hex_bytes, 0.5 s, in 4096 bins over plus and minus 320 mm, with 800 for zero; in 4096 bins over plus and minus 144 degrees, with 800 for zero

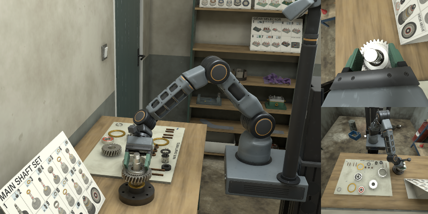R -72 659 1212, -12 62 -78, -99 0 16, 66. Base. Camera 793, 1 34 94, 100 -2 0

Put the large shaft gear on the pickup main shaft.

7707FF86F80080080067F800800800
